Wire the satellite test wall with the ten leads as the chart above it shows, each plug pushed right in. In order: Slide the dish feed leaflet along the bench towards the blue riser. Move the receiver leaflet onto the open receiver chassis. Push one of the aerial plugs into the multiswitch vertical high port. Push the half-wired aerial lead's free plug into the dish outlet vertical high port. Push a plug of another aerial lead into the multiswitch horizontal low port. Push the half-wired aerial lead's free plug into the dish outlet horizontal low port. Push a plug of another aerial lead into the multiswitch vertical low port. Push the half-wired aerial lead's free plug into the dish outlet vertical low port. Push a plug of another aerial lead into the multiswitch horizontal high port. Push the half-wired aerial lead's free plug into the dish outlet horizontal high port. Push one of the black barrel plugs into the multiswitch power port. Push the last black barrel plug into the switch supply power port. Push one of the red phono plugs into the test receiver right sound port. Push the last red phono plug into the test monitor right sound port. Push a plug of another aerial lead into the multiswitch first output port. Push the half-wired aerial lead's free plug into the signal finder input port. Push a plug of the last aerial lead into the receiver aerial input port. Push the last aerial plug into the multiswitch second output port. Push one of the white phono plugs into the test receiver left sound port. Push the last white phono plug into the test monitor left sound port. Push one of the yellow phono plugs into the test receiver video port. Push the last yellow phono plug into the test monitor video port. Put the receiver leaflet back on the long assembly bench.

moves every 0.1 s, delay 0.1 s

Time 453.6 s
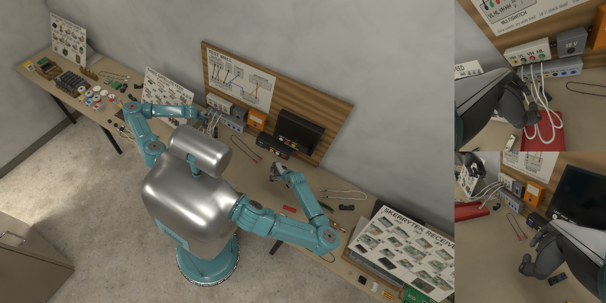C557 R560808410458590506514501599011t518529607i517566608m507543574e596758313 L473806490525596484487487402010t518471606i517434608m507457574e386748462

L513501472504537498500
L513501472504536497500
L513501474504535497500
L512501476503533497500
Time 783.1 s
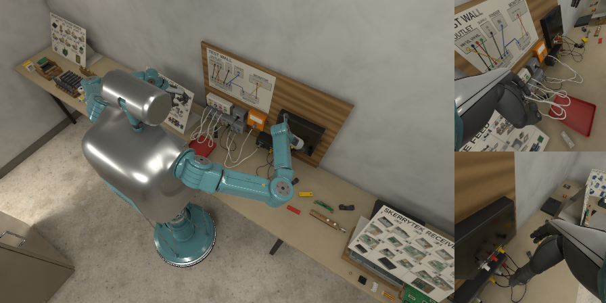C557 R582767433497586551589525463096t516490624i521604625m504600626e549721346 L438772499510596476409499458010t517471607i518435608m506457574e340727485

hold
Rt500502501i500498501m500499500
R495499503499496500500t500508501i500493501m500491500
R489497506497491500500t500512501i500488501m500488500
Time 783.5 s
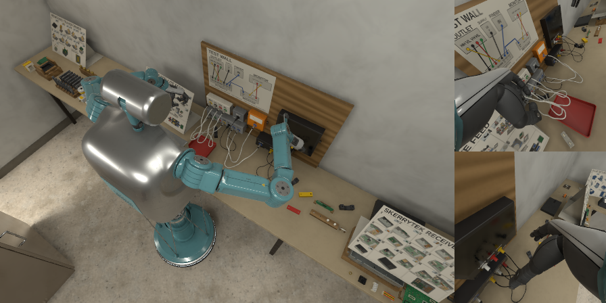C557 R582767433496586551589525463096t515489623i521604625m504604625e549721346 L438772499510596476409499458010t517471607i518435608m506457574e340727485

R480494512494484500500t500513501i500487500m500488500
R470492518491476499500i500489500m500488500
R463490522489471498500t500504499i500489500m500488500
R460489524489468497500t500502498i500488500m500488500
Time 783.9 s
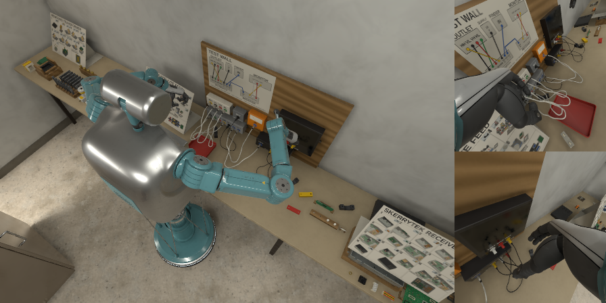C557 R571765439485591539597522487069t515504626i521589626m504588625e550721349 L438772499510596476409499458010t517471607i518435608m506457574e340727485

R459489525489467495500t500507499i500489500m500488500
R458489525489467494500t500510500i500489500m500489500
R457489526490467492500t500511500i500495500m500495500e499496532
R457489526491467491500t500511500i500496500m500497500e498494532
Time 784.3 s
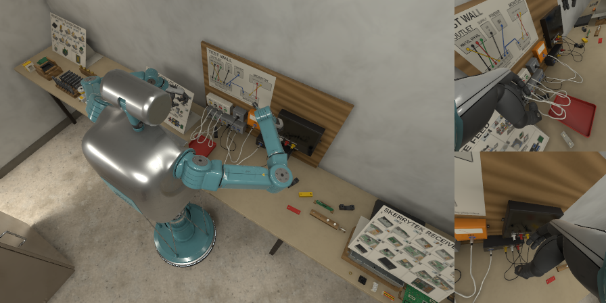C557 R553760449480597513593515532048t515511625i521574626m504574625e550721360 L438772499510596476409499458010t517471607i518435608m506457574e340727485

R460489524492469491500t500500499i500498500
R463490522494472492500t500510498i500490498m500495499
R471493517496479493500t500503500i500499500m500499500
R481495511498486495500t500504500
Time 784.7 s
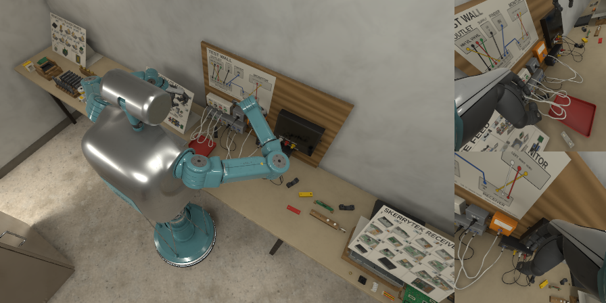C557 R537756458491600496573509568035t515520624i521568625m505571625e548719373 L438772499510596476409499458010t517471607i518435608m506457574e340727485

R490498506499492498500
hold
hold
hold
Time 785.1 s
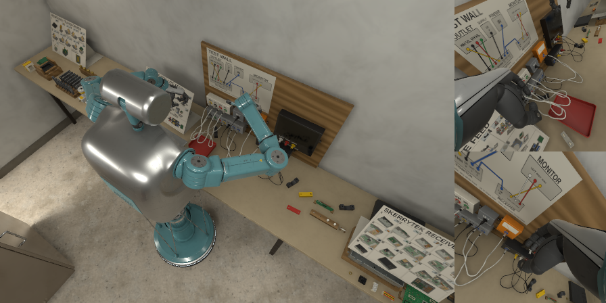C557 R533755460495600494566508575035t515521624i521571626m504571625e547718378 L438772499510596476409499458010t517471607i518435608m506457574e340727485

B500499500
B500496500
B499491500
R501500499 B499486500
B499481500
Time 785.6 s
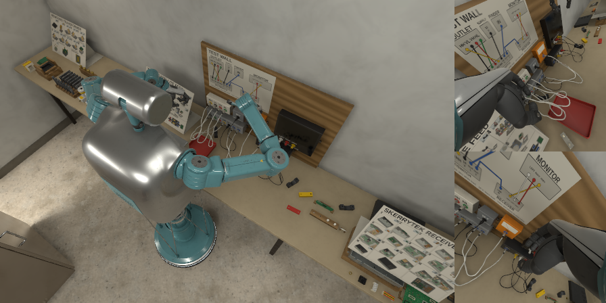C557 R534755459495600494566508575035t515521624i521571626m504571625e549718376 L439772498511596476409499458010t517471607i518435608m506457574e341727484

B499477500
B499472500
B498467500
B498463500
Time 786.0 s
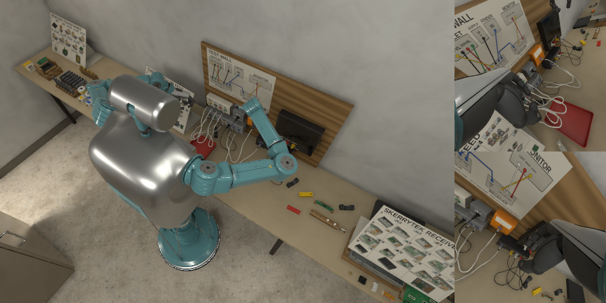C557 R543755453495600494566508575035t515521624i521571626m504571625e557718370 L447772491511596476409499458010t517471607i518435608m506457574e350727478

B498459500
B498455500
B497451500
B497448500
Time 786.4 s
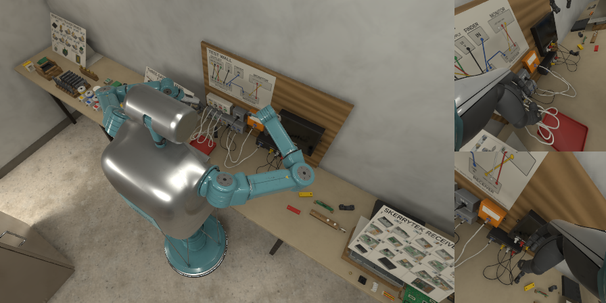C557 R557755442495600494566508575035t515521624i521571626m504571625e572718359 L462772480511596476409499458010t517471607i518435608m506457574e364727467

B497444500
B497441500
B497439500
B497436500
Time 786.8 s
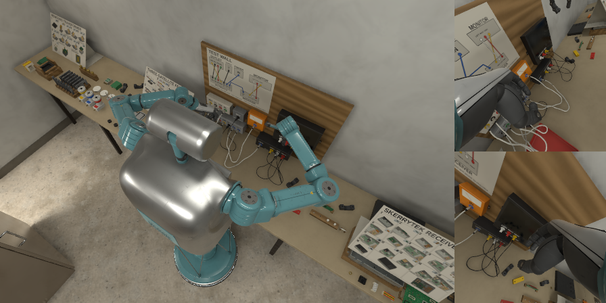C557 R580755424495600494566508575035t515521624i521571626m504571625e597718340 L485772463510596476409499458010t517471607i518435608m506457574e390727447

B496434500
B496432500
B496431500
B496429500
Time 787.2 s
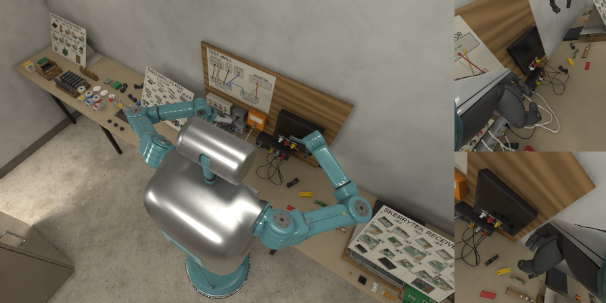C557 R601755408495600494566508575035t515521624i521571626m504571625e615718326 L505772447510596476409499458010t517471607i518435608m506457574e407727433

B497428500
B497428500
B496428500
B496428500
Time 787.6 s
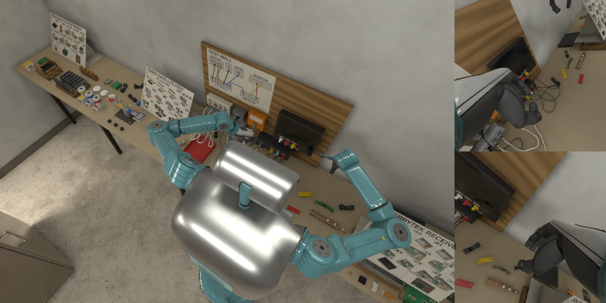C557 R627755389495600494566508575035t515521624i521571626m504571625e641718306 L531772427510596476409499458010t517471607i518435608m506457574e433727414

B496429500
B496430500
B496431500
B497432500
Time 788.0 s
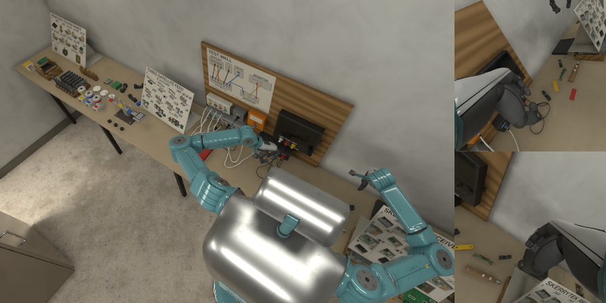C557 R652755369495600494566508575035t515521624i521571626m504571625e666718286 L557772407510596476409499458010t517471607i518435608m506457574e459727394

L500500500 B497434500
B497436500
B497439500
B497442500
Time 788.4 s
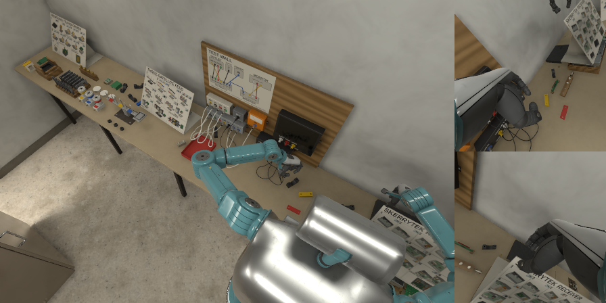C557 R679755349495600494566508575035t515521624i521571626m504571625e696718264 L584772387510596476409499458010t517471607i518435608m506457574e488727372

B497445500
B497448500
B497451500
B497455500
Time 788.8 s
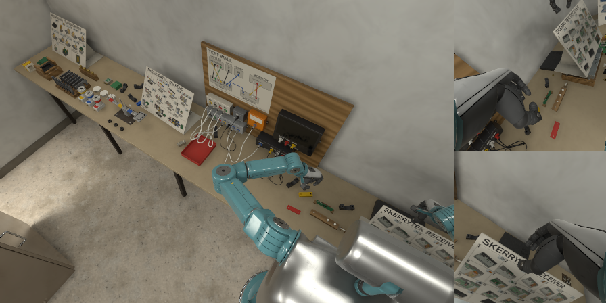C557 R696755335495600494566508575035t515521624i521571626m504571625e710718253 L601772374510596476409499458010t517471607i518435608m506457574e503727361

B498459500
B498464500
B498468500
B499472500
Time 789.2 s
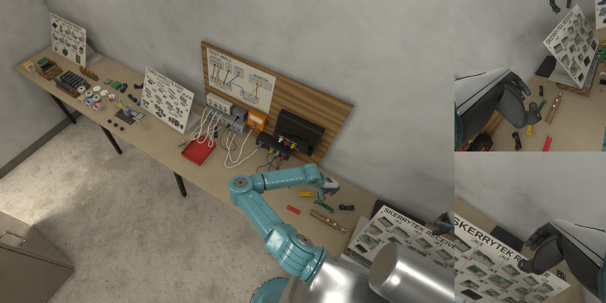C557 R711755324495600494566508575035t515521624i521571626m504571625e725718242 L616772362510597476409499458010t517471607i518435608m506457574e518727349

B499477500
B499482500
B499487500
B500492501
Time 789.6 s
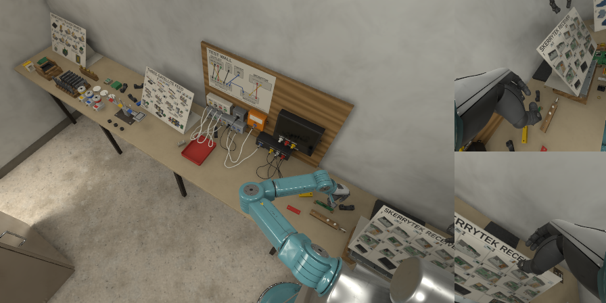C557 R720755317495600494566508575035t515521624i521571626m504571625e733718235 L624772356510597476409499458010t517471607i518435608m506457574e526727343

hold
hold
hold
hold
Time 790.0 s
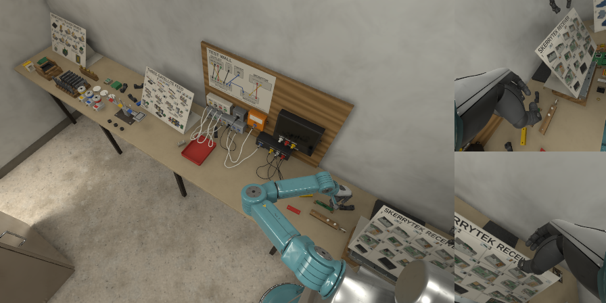C557 R721755317495600494566508575035t515521624i521571626m504571625e735718234 L626772355510596476409499458010t517471607i518435608m506457574e528727342

hold
hold
hold
hold
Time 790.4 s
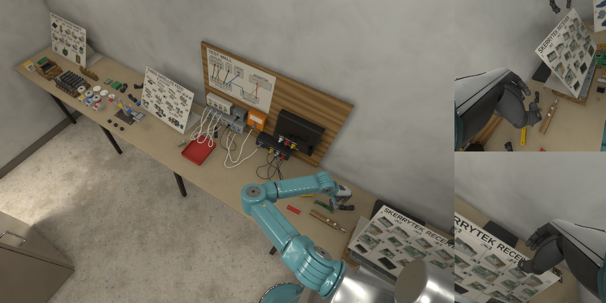C557 R721755316495600494566508575035t515521624i521571626m504571625e735718234 L626772355510596476409499458010t517471607i518435608m506457574e527727342

R500502505498498502500
R499505511495496504500
R499507518492494506500
R498508522490492508500
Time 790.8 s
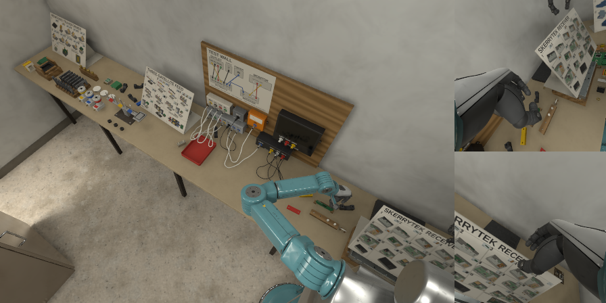C557 R720756319491599489562515577035t515521624i521571626m504571625e733718239 L626772355510596476409499458010t517471607i518435608m506457574e528727342

R498507520491493507500
R498505514493495505500
R499503507
hold
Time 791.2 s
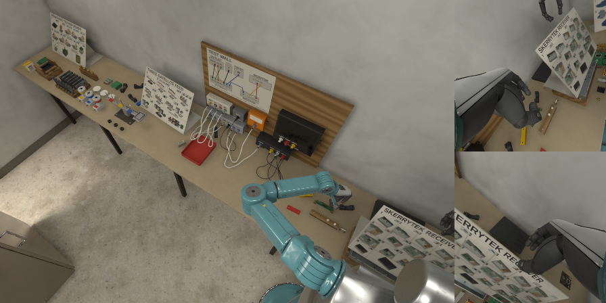C557 R719759326483595475553530579035t515521624i521571626m504571625e729717248 L626772355510596476409499458010t517471607i518435608m506457574e528727342

hold
R500500500500500500500
hold
hold
